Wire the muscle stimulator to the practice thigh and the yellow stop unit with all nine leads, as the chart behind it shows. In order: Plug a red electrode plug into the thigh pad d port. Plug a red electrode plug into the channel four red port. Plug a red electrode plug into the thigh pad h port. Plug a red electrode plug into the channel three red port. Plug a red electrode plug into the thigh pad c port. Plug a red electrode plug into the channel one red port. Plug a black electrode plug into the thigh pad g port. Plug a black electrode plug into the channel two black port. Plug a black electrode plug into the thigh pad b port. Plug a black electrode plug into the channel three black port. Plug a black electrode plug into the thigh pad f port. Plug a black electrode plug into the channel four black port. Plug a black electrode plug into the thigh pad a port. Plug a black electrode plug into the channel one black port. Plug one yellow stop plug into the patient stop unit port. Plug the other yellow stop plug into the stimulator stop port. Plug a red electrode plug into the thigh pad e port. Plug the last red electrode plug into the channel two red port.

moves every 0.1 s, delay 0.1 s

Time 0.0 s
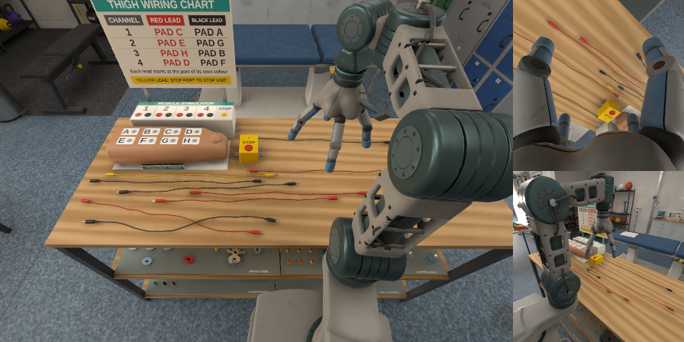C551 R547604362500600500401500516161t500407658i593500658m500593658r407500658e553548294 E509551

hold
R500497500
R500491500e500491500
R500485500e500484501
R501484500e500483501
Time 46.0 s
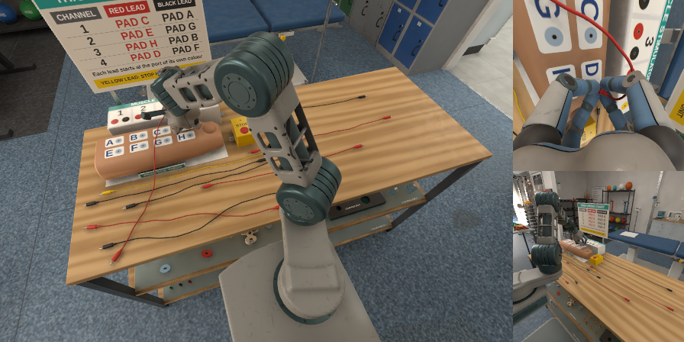C556 R441646401484584551550462578006t500490654i517500656m500515656r490500655e500555331 E482556

R500509502
R500510502
R500510502
hold
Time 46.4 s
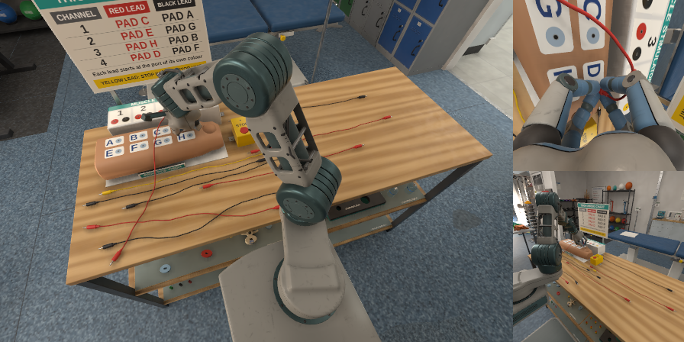C556 R441647401484584551550462578006t500490654i516500656m500515656r491500655e500556331 E482556

R500507502
hold
hold
R500503502499500499500
R500500502
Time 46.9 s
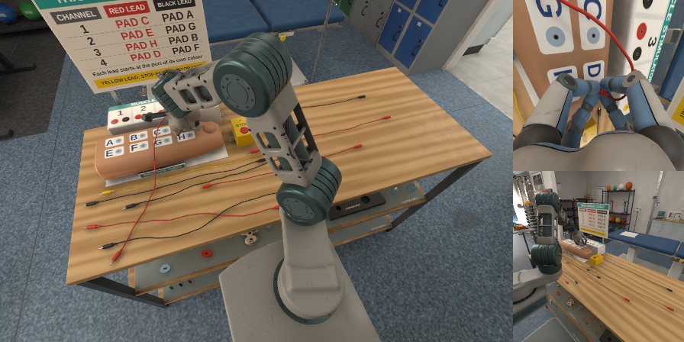C556 R441648401483584551550462578006t500491654i516500656m500515656r491500655e500556332 E482556

R500499502
R500498502
hold
hold
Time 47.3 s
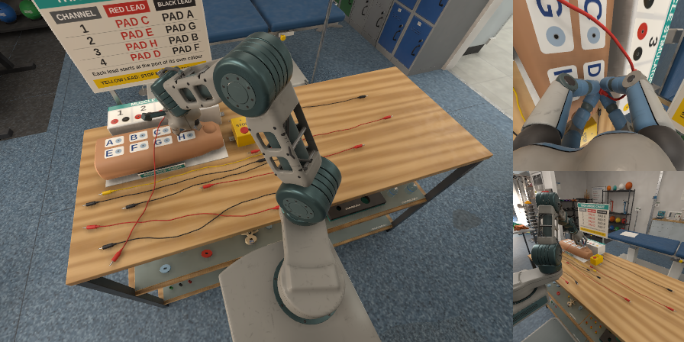C556 R441647400484585550549463579006t500490654i516500656m500515656r491500655e500556331 E482556

Rt500509495i479500488m500479488r518500489
R500499502t500500499i490500494m500491494r505500496
Rt500489502i504500500m500505500r490500501
Rt500485503i509500501m500510501r485500502
R500500501t500485503i510500502m500511502r484500503
Rt500493502i509500502r490500502
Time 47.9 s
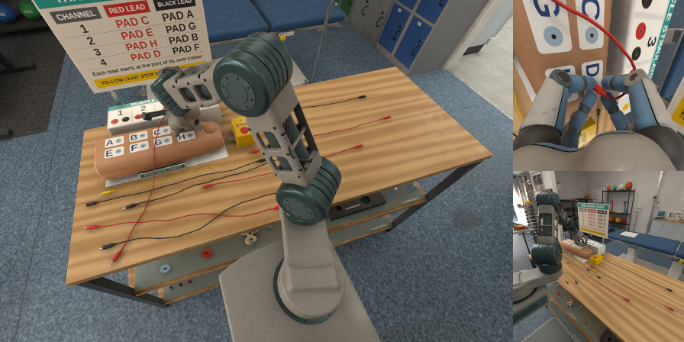C556 R441647401484585551550462578023t500479656i521500656m500521656r480500656e500556331 E482556

Rt500495501i506500501m500503500
Rt500496501i504500501
R500502499m500499500
R500501499t500496502r496500502
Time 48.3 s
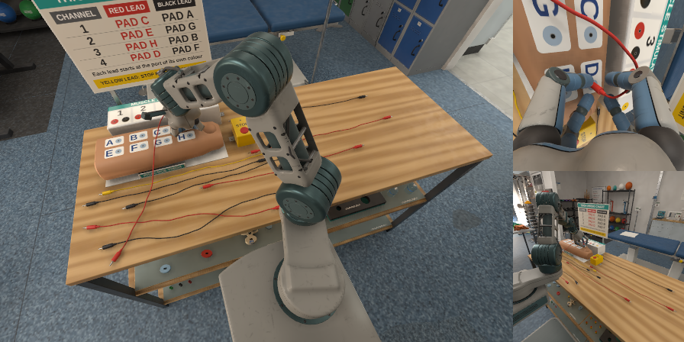C556 R441647401484585551550462578031t500476656i528500658m500526657r476500656e500556331 E482556

R501499498t500498501i498500499r499500501
R501497497t500499500i497500499
R501497497t500501500r501500500
Rt500501500r499500500
